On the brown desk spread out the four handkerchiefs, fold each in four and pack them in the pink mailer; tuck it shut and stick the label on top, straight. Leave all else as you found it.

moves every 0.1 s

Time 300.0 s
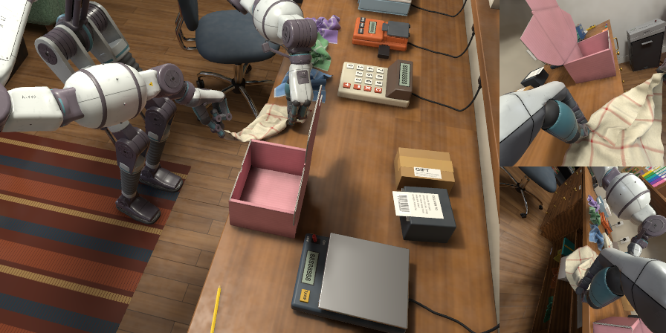C548 R478736494535588468568500573000t514553652i529559654m509555579e362650419 L530740508491600498477500597000t522452654i525433656m509444578e494706640

hold
hold
hold
hold
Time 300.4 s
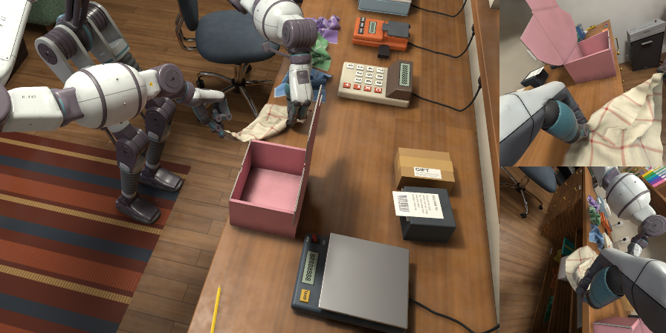C548 R478736494535588468568500573000t514553652i529559654m509555579e362650419 L530740508491600498477500597000t522452654i525433656m509444578e494706640

hold
hold
R502500500 L502501499
R505500500500500499500 L505501499
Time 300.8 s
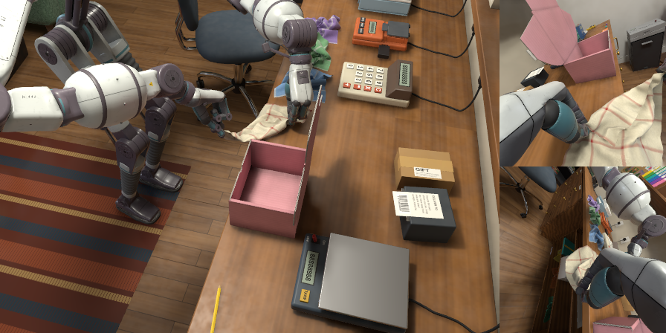C548 R478736494535588468568500573000t514553652i529559654m509555579e363650419 L531740508491600498477500597000t522452654i525433656m509444578e494706640

R509501499499500498500 L511500498
R513502498498500498500 L516500498
R516502497498500498500 L520500497
R519503497498500497500 L522501496
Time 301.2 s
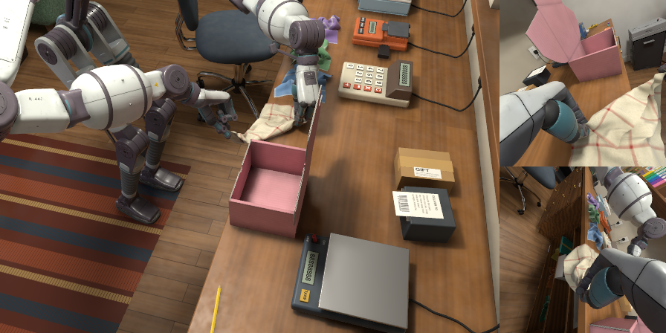C548 R483737493537586466568500573000t514553652i529559654m509555579e366652419 L537740507491600498477499597000t522452654i525433656m509444578e496705638

R519503497497500497500 L523501496
R519503497497500497500 L522501496
R517501497498500497500 L521500497
R515501498498500497500 L518500498
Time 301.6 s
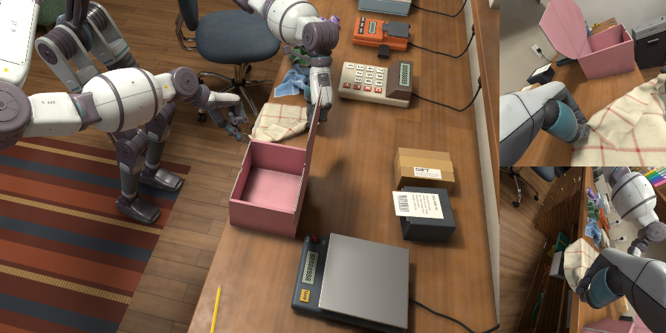C548 R491738492540584463568500573000t514553652i529559654m509555579e371656421 L546740505491600499477499597000t522452654i525433656m509444578e499702633

R510501498 L513500498
R506501499499500499500 L508500498
L503500499
hold
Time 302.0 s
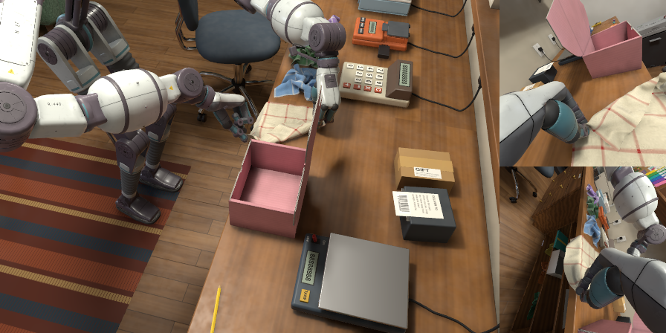C548 R494738491542582461568500573000t514553652i529559654m509555579e373657421 L550740505491600499477499597000t522452654i525433656m509444578e500701631

R500500500
hold
L500501500
hold
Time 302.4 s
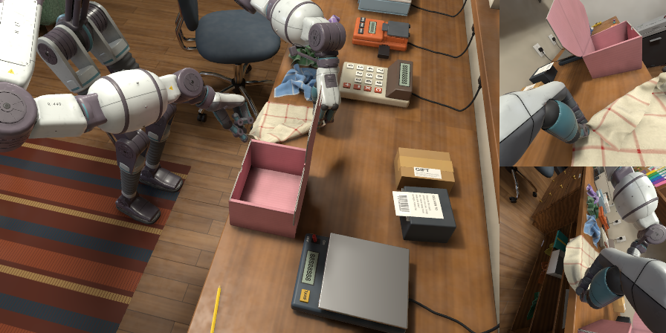C548 R494738491542582461568500573000t514553652i529559654m509555579e373657421 L550740505491600498477500597000t522452654i525433656m509444578e500701631

L501500500
R501500500 L503500500
R503501499 L506500499
R506501498 L509500499
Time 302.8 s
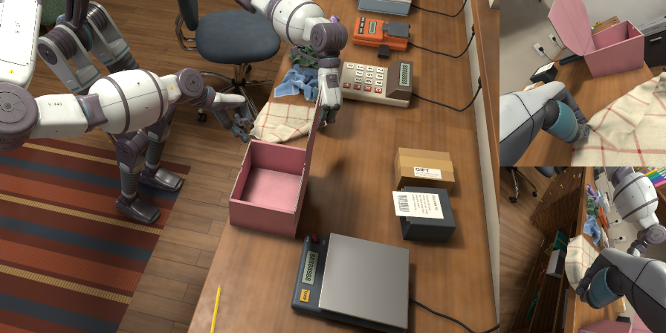C548 R495738491542582461568500573000t514553652i529559654m509555579e373657421 L552741505491600498477500597000t522452654i525433656m509444578e501701631

R508501497e507498500 L512499498
R508501497e507498500 L514500499499500499500
R507501497e505500500 L512500499
R504501498e503501500 L508501500
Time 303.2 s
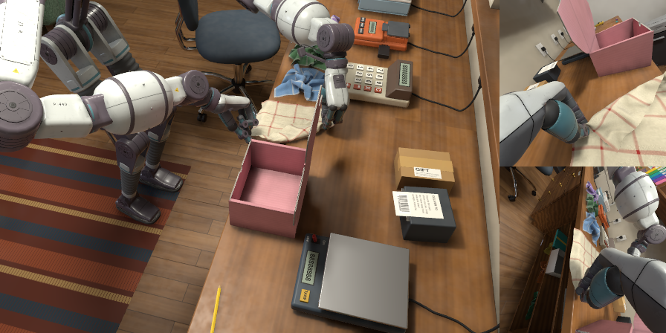C548 R498739490542582461568500573000t514553652i529559654m509555579e375657421 L557741504492600498477500597000t522452654i525433656m509444578e502699629

Re501500500 L504499499
R501499499
hold
L500501501
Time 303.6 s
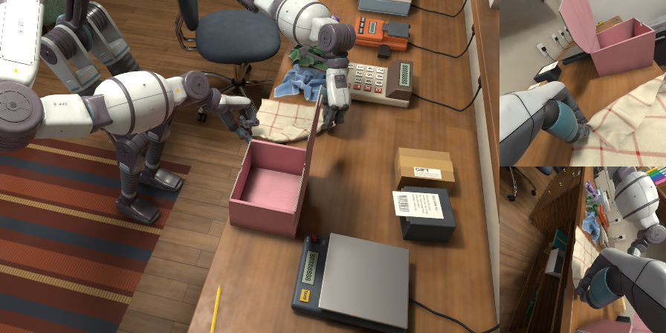C548 R499739489542582461568500573000t514553652i529559654m509555579e376657421 L557740504492600498477501597000t522452654i525433656m509444578e503699628

hold
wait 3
Lt501485494i502515494m500501503
Lt500499498i500500498m500502509
Lt500510500i498485501m500500510
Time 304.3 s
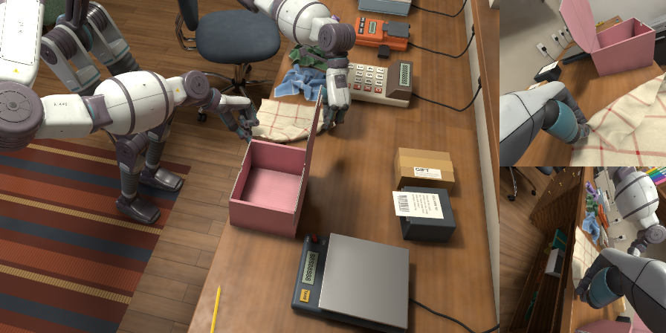C548 R499739489542582461568500573000t514553652i529559654m509555579e376657421 L558740504492600498477501597000t521452653i525432655m509445582e503699629

Lt500513500i498487499m500500508
Lt500512501i499489500m500500507
Lt500505500i500497499m500501504
hold
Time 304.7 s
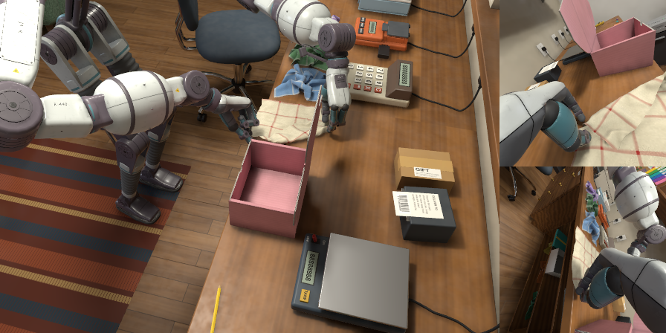C548 R499739489542582461568500573000t514553652i529559654m509555579e376657421 L558740504492600498477501597011t521464653i523420655m509446593e503699629

hold
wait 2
L500495500t500503500i499497500
L500490501
L500491501e510489506
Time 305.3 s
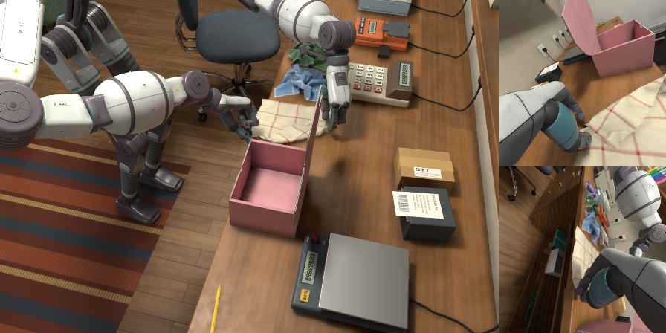C548 R499739489542582461568500573000t514553652i529559654m509555579e376657421 L558738504492600498477501597015t521467653i523417655m509446593e503698629

L500497500e516482510
Le518479511
Le517480511
Le516479510
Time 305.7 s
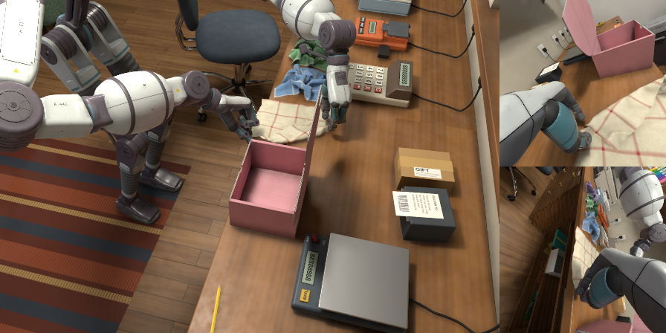C548 R499739489542582461568500573000t514553652i529559654m509555579e376657421 L558738504492600498477500597016t521467653i523417655m509446593e510690633

L500492502t500504500i499496500e514481509
L500479504500500501500e510485508
L497473508498497500500e504493516
L493471513494493497500i500499500
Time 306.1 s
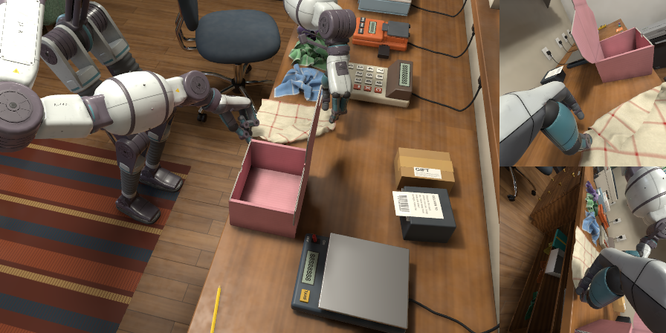C548 R499739489542582462568500573000t514553652i529559654m509555579e376657421 L557729506493600496474502597021t521471653i522413655m509446593e514684638

L488476520491490495500
R500499501499501499500 L483476523490489494500
L477480526490488494500
R500500500500500500500 L473482527490488495500
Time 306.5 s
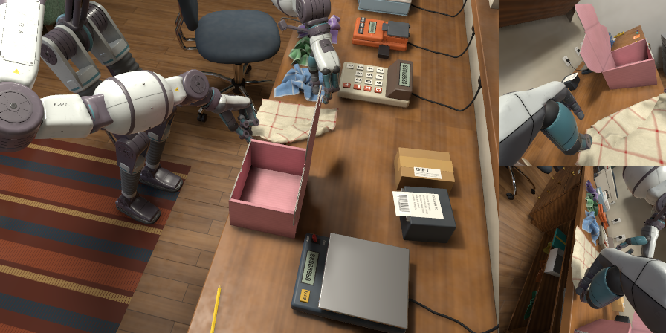C548 R499739490542582461568500573000t514553652i529559654m509555579e376658421 L550720516503598481459519589021t521471653i522413655m509446593e508688656

L471486527490489495500
L470489526490489494500
L469494524491489494500
L470498520491489493500
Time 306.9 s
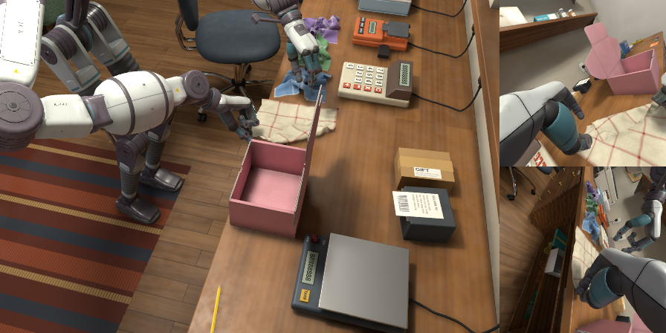C548 R499739489542582461568500573000t514553652i529559654m509555579e376657421 L538715526515594469448535578021t521471653i522413655m509446593e494696673

L470501517492489492500
L467505515493489491500
L465507515493489490500
L463509514493489490500
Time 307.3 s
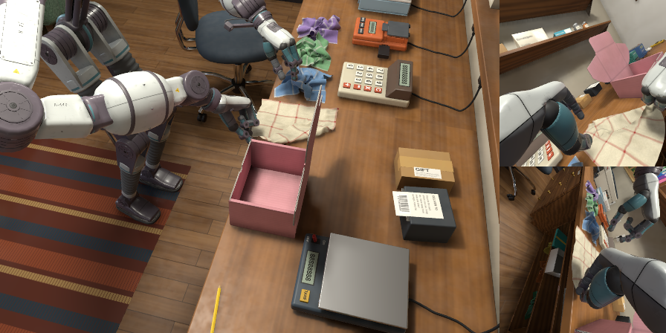C548 R499739489542582461568500573000t514553652i529559654m509555579e376657421 L525716532532587461442550565021t521471653i522413655m509446593e473709680

L463511514493489490500
L463513513493489490500e418531501
L466515512493489489500e412527497
L469517511493489489500e406523491
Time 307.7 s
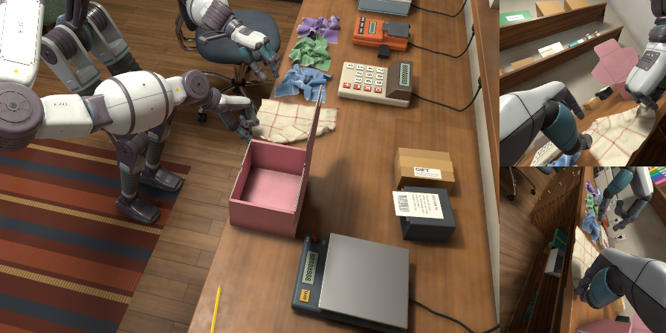C548 R499739489542582461568500573000t514553652i529559654m509555579e376657421 L511720538549576458442565549021t521471653i522413655m509446593e440721682

L474519510494488490500e402518483
L480520508493488490500e400513472
L486524505494489490500e412508469
L492532504496491491500e427504467
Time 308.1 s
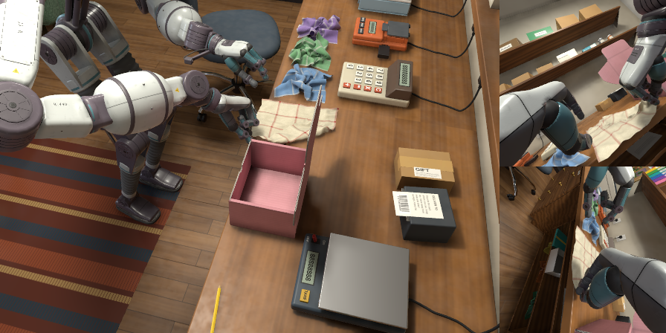C548 R498739489542582461568500573000t514553652i529559654m509555579e376657421 L505728541565565460445576533021t521471653i522413655m509446593e402727674

L497537503497493493500e449501473
L498542502497495495500e477500487
L499536501498496496500e497500497
L500525501499497497500e504501500
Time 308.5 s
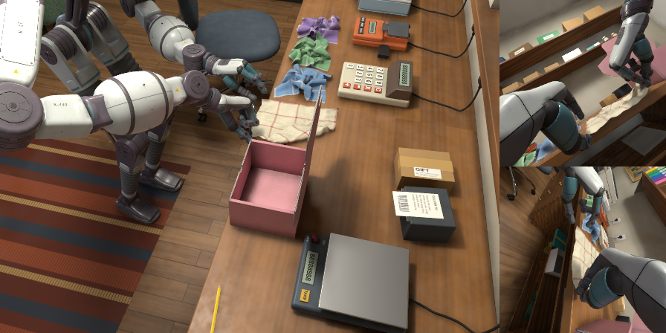C548 R499739489542582461568500573000t514553652i529559654m509555579e376657421 L504742542572558463448581526021t521471653i522413655m509446593e390727667

L500513500e503500500
L499506500e501500500
L500501500500500500500
hold
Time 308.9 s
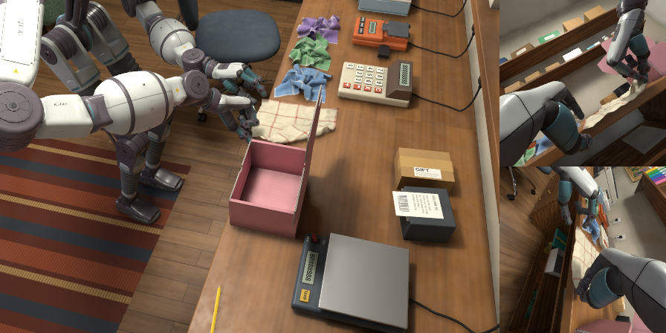C548 R499739489542582461568500573000t514553652i529559654m509555579e376657421 L504745542573558463449582526021t521471653i522413655m509446593e391727668

hold
L503501498
L506502496
L511503494
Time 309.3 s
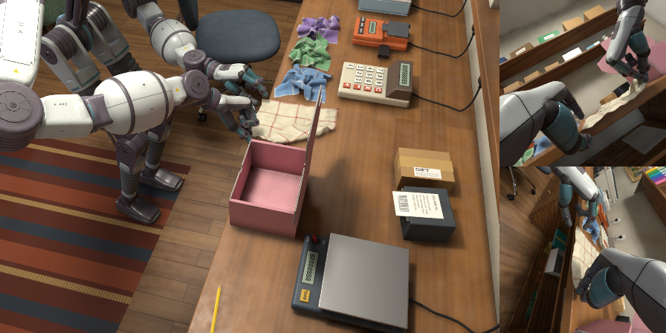C548 R499739489542582461568500573000t514553652i529559654m509555579e376657421 L506746541573558463449582526021t521471653i522413655m509446593e392727667

L513503492
L512503493
L509502495
L505501497
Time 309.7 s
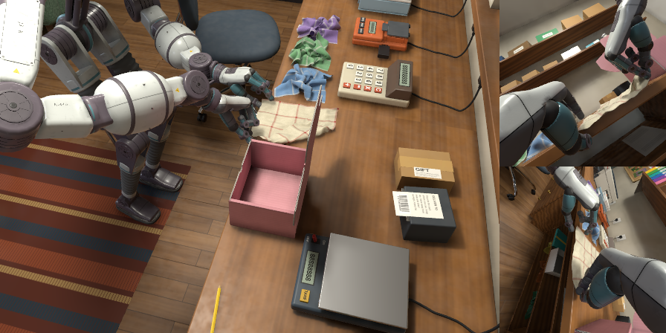C548 R499739489542582461568500573000t514553652i529559654m509555579e376657421 L511747538573558463449582526021t521471653i522413655m509446593e396729663

hold
hold
hold
L500501500
L500503500
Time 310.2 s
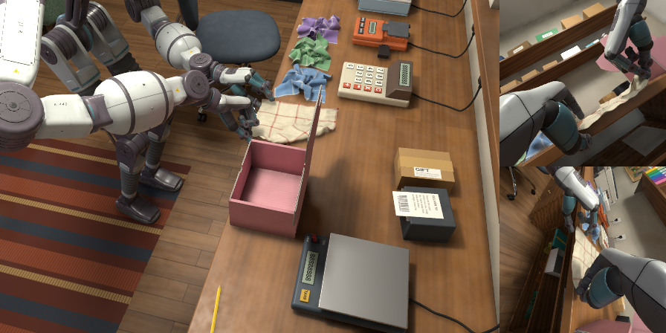C548 R499739489542582461568500573000t514553652i529559654m509555579e376657421 L511747538573558463449582526021t521471653i522413655m509446593e396729662

L499504500
L499504500
L500504500
L500504500
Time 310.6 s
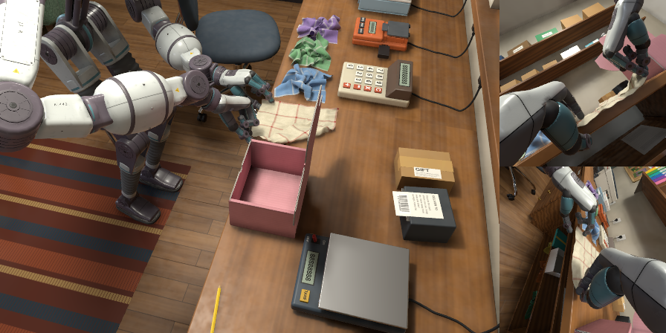C548 R499739489542582461568500573000t514553652i529559654m509555579e376657421 L510749538573558463449582526021t521471653i522413655m509446593e397729663

L500504500
L500505500
L500505500500500499500
L500505500
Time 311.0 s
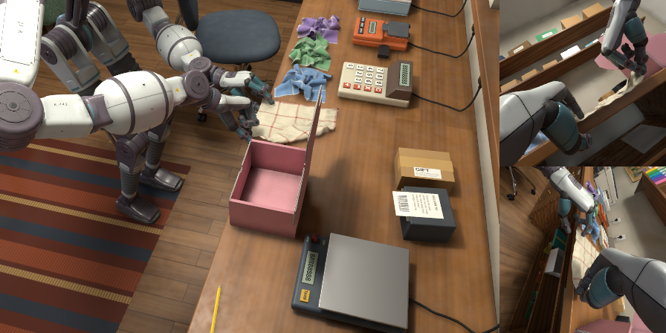C548 R499739489542582461568500573000t514553652i529559654m509555579e376657421 L510751538574557463449582526022t521471653i522412655m509446593e398730663

L500504500
L500499500
Li500503500
Li500503500
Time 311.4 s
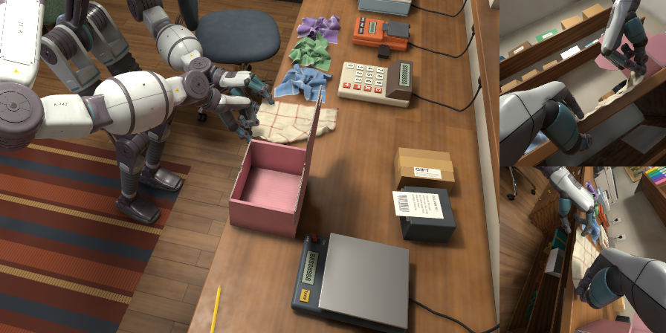C548 R499739489542582461568500573000t514553652i529559654m509555579e376657421 L510750538574557463449582526022t521471653i522412655m509446593e398729664

hold
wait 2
L496500501i500501499
L492500502
L490501502
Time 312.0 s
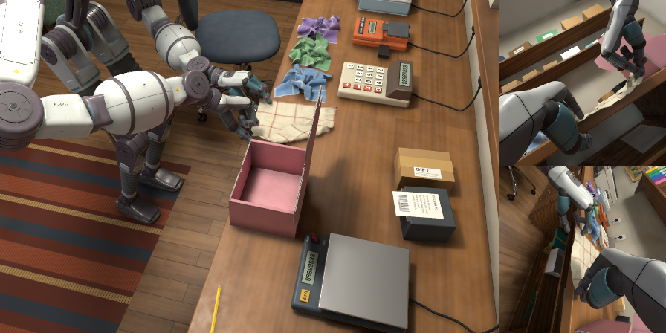C548 R499739489542582461568500573000t514553652i529559654m509555579e376657421 L508750539573557463449582526022t521471653i522413654m509446593e397729664

L491500502t500499500i500501500
Lt500496500i500503500
L500498500
Lt500496500i500504500
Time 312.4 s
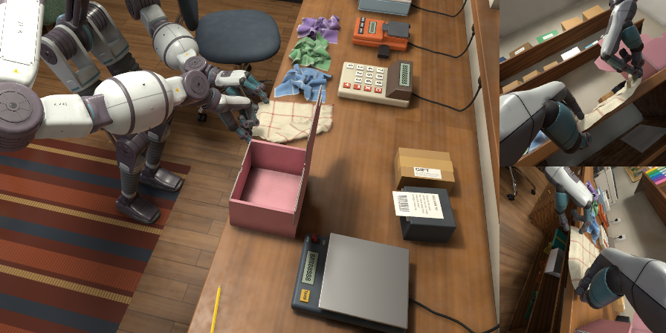C548 R499739489542582461568500573000t514553652i529559654m509555579e376657421 L507750539573557463449582526017t521468653i523415654m509446593e396729665

L502498499t500496500
L502497499i500504500
Lt500497500
L501497500t500497500i501504500
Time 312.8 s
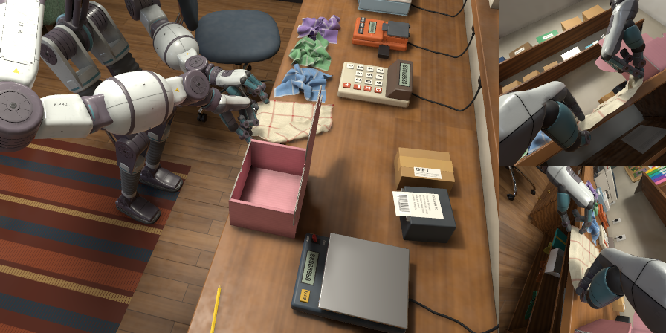C548 R499739489542582461568500573000t514553652i529559654m509555579e376657421 L507749539574557463449582526011t522464653i523418655m509446593e396729665

L501497499t500497500i501504500
L502497499t500497500
L502498499t500497500i500504500
L501498499t500496500
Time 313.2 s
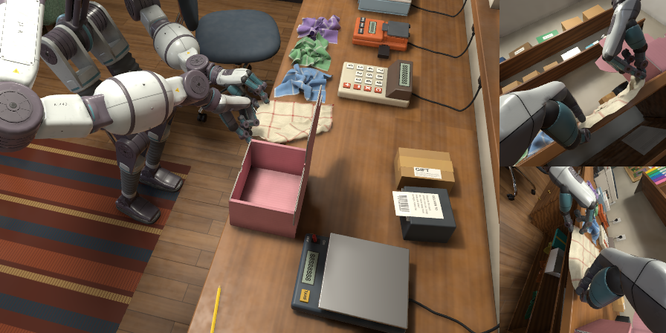C548 R499739489542582461568500573000t514553652i529559654m509555579e376657421 L508748538573557463449582526005t522460653i524423655m509446593e395729664

L501498499i500504500
L501498499t499496500i500504500
L501498499t499496500i500504500
L501498499t500496500i501504500
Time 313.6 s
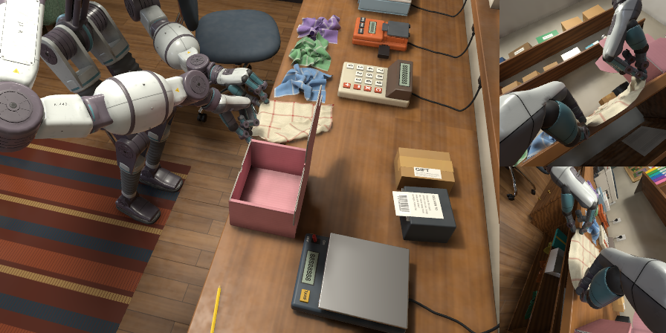C548 R499739489542582461568500573000t514553652i529559654m509555579e376657421 L508747538574557463449582526000t521456653i524427655m509446593e395729664

L502498500t500496500i500504500
L501498500t500496500i500504500
Lt500496500i500504500
L500500500t500496500i501505500
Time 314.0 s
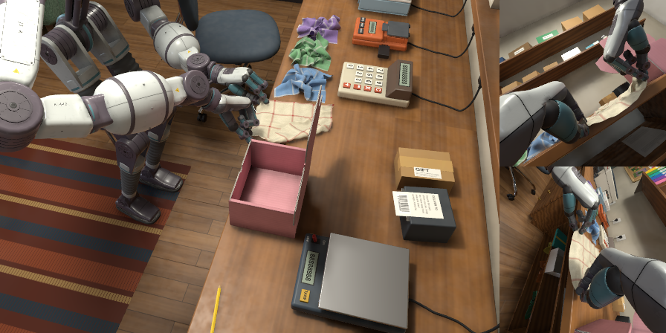C548 R499739489542582461568500573000t514553652i529559654m509555579e376657421 L509746538573557463449582526000t521452653i524431655m509446593e395729663

Lt500495500i501505500
Lt500494500i501507499
Lt500495499i500504499
Lt501489496i502512496m500500499
Lt502482493i503519493m500501496
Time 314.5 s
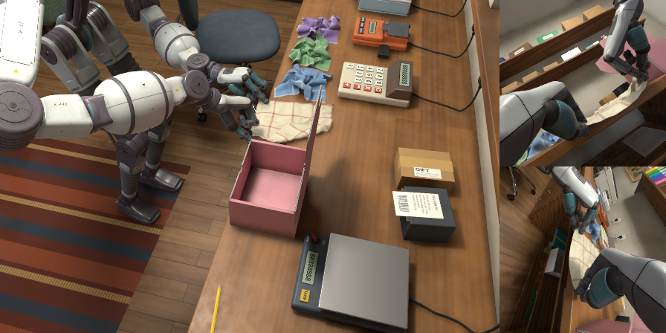C548 R499739489542582461568500573000t514553652i529559654m509555579e376657421 L509746538574557463449582526000t521451654i524432656m509446592e395729663

Lt502477491i504524491
Lm500500496
Lm500500496
Lt503480493i498520492m500500496
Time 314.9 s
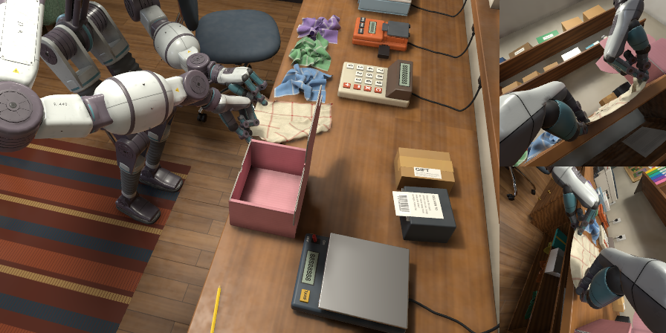C548 R499739489542582461568500573000t514553652i529559654m509555579e376657421 L509746538574557463449582526000t519447653i531436655m509446587e395729663

Lt504481493i497519492m500500496
Li500520491m500500496
Lm500500496
Li504521492m500499497
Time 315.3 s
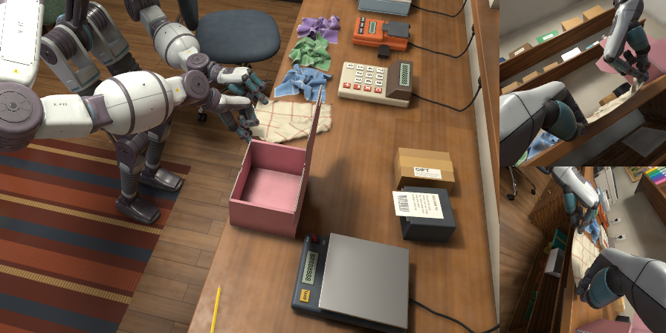C548 R499739489542582461568500573000t514553652i529559654m509555579e376657421 L509746538574557463449582526000t514447652i525436655m509446582e395729663

Lm500499498
Lm500499498
Lt509480494m500499498
R500499500 L501499500500501501500m500499499
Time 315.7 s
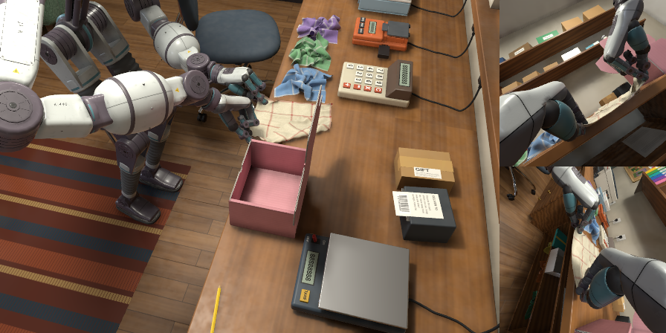C548 R499739489542582461568500573000t514553652i529559654m509555579e376657421 L509746538573557463449582526000t514448653i525437655m509445579e395729663

R501497500 L501495500t509479493
R502492500 L502487499501502501500i504520492
R502487501500501500500 L503477499501503501500
R503482501500502500500 L506471499502505502500
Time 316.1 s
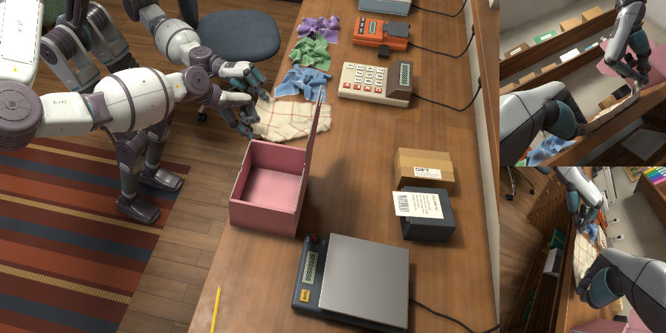C548 R499735490542582461569500573000t514553652i529559654m509555579e376656421 L509739537571559461449581529000t513448653i526439654m509444579e394729663

R504479501501502501500 L509468499503507503500e530499517
R505475501501503501500 L515466498504509504500e562496533
R507473501500503501500 L521466498505511505500e588489542
R507471502500503501500 L525467497505512506500e602480541
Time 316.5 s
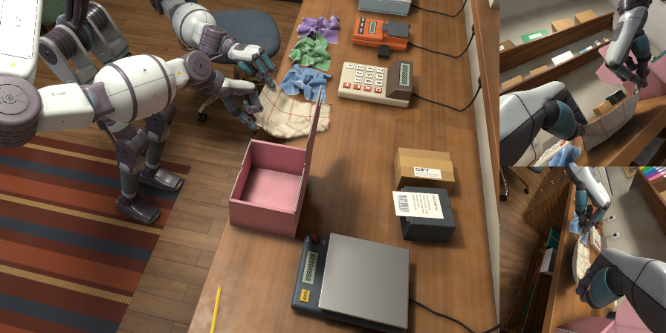C548 R501724490540583460571500570000t514553652i529559654m509555579e378652420 L516726536562565456450576541000t512448653i526440654m509444579e417727674

R507470502501504501500 L527468496506513507500e605471536
R505470502501504500500 L528469495506513507500e601463529
R503471503501504500500 L528469494506513506500t511479493
R501473504501504501500 L529470493506514507500e581456514
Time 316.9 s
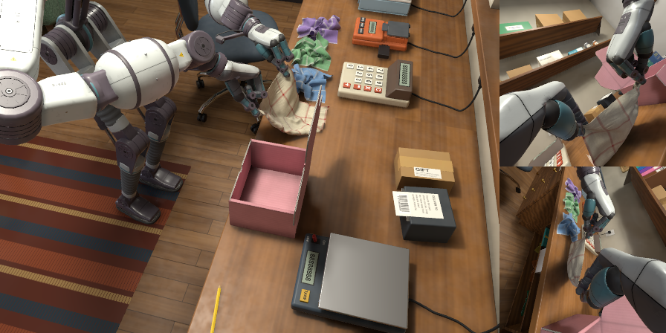C548 R503711491537583459575499566000t514553652i529559654m509555579e381648419 L527713534548574452453567557000t512448653i526440654m509444579e458713685

R501472506501503501500 L529471490506514507500e569459505
R500473508501503501500 L529471487506514507500i503517493e562462498
R499474509501504501500 L529472485506514507500e557463492
R499474510501504501500 L529472484506514507500e552464488
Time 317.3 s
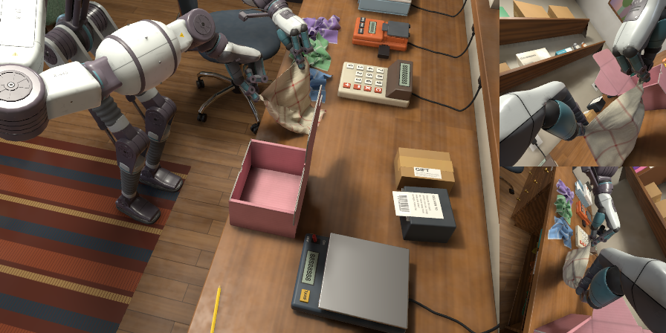C548 R502700494533585458579500562000t514553652i529559654m509555579e384645418 L538702528531582452460557572000t512447653i527441653m509444579e484698684

R500474510500504500500 L527473483505514507500e546468483
R501476511500504501500 L525474482505514507500e543469480
R502478512501504501500 L522475480506514507500e543465478
R503477514501504500500 L520475478506513507500e542462475
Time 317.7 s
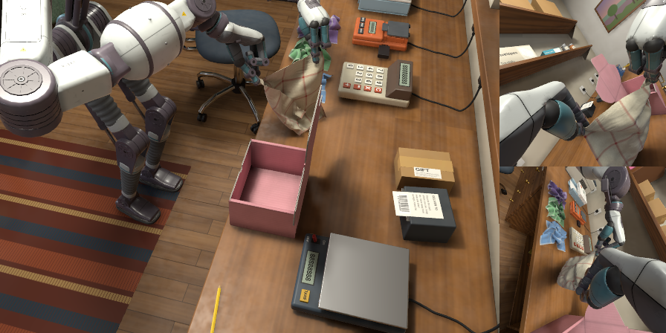C548 R503690499530585457582500557000t514553652i529559654m509555579e391643419 L547692520515588455471547583000t512447652i528442653m509444579e503684676

R503479516501504501500 L518477476506513508500e538466471
R504479518501503501500 L516478474505513507500
R505480520501503501500 L514478472505514507500
R505481520500504500500e531495508 L511480471506513507500
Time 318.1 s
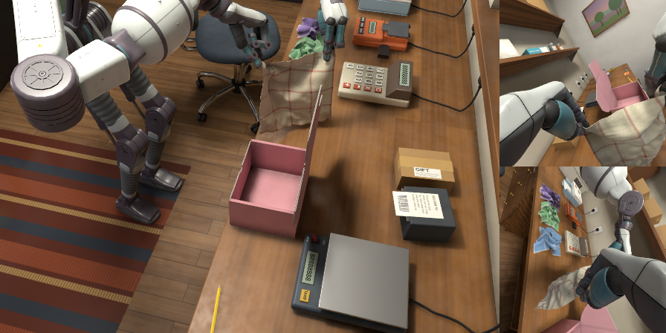C548 R504681507527586457585500553000t514553652i529559654m509555579e401642421 L552683510498592462485537591000t512447652i528443653m509444579e517672662

R505484520500504500500 L509482472505512506500
R504487517 L506486477504510504500
R503491512501501501500 L503491484503506503500
R501494507 L501494491502503502500
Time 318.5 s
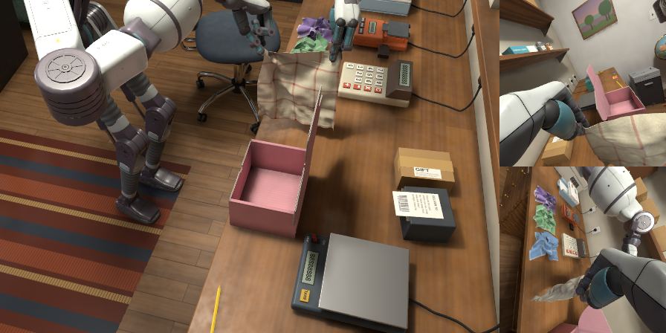C548 R506677513525587457586500551000t514553652i529559654m509555579e412640424 L554678501488594468494531595000t512447652i528443653m509444579e523666646

R500497503500501500500
R500499501
L500500500
hold
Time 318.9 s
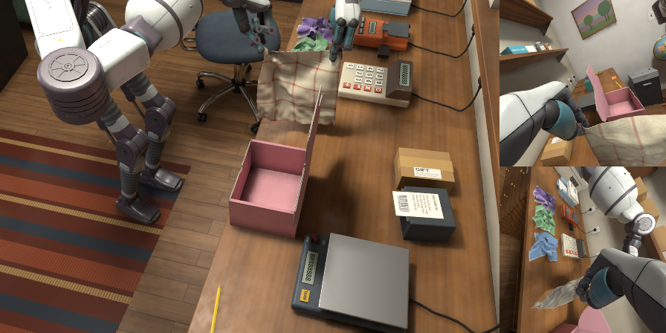C548 R506676514525586456587500550000t514553652i529559654m509555579e413640424 L554677501487594469495531595000t512447652i528443653m509444579e524666644

hold
hold
hold
hold
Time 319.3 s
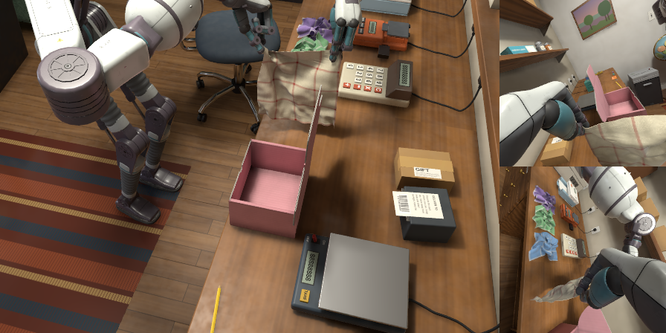C548 R506676514525586456587500550000t514553652i529559654m509555579e413640424 L554677501487594469495531595000t512447652i528443653m509444579e524666644

hold
hold
hold
hold
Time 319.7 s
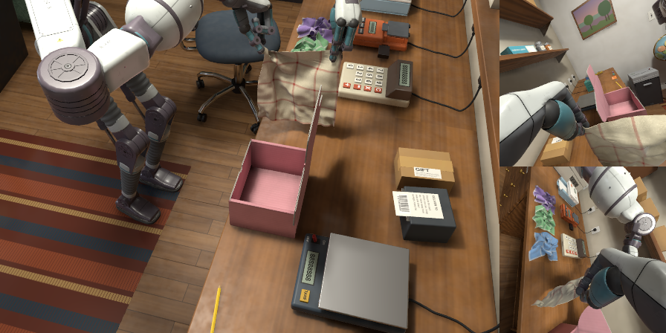C548 R506676513525586456587500550000t514553652i529559654m509555579e413640424 L554677501487594469495531595000t512447652i528443653m509444579e524666644

hold
hold
hold
hold
